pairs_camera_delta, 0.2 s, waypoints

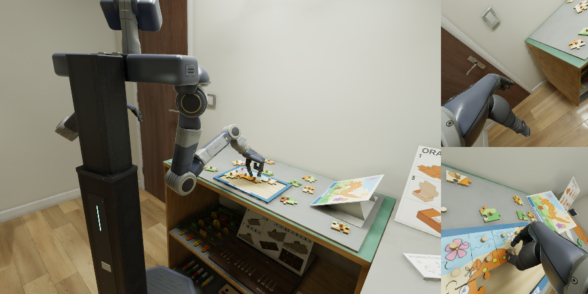R 163 127 1099, 2 95 32, 100 -3 2, 9, tips 16 29 124, 17 62 126, 6 45 63, -10 43 57, -22 41 51. L -530 -150 1390, -1 94 34, -76 22 -61, 96, tips 15 12 123, 21 -106 124, 4 -106 125, -13 -107 122, -28 -104 102. Base. Camera 518, 4 -95 -32

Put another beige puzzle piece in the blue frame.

R: position x=-39 y=-64 z=+92 rotation rx=-1.5 ry=-26.0 rz=-13.7 grip=+3 thumb thumb_x=-1 thumb_y=-1 thumb_z=+0 index index_x=-1 index_y=+5 index_z=+0 middle middle_x=+0 middle_y=-1 middle_z=+11 ring ring_x=+0 ring_y=-2 ring_z=+7 little little_x=+1 little_y=-2 little_z=+6 | L: position x=+0 y=+0 z=+0 rotation rx=+0.2 ry=-0.3 rz=+0.0 | base forward=+0 left=+0 turn_left=+0.0
